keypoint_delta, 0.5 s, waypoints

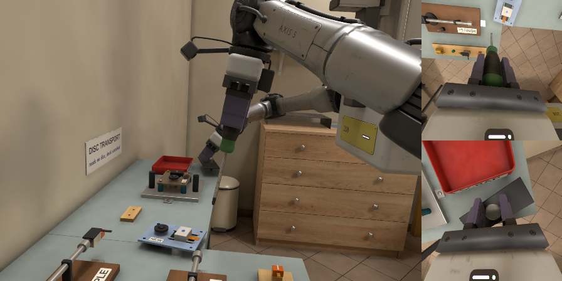R -2 291 1142, -55 82 14, 25 -1 97, 31. L 44 71 546, -17 99 0, 19 3 98, 29. Base. Camera 350, 1 20 98, 100 -5 0

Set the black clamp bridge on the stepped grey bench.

R500503501507500532493500473 L499500503494499473505501529 B500500500
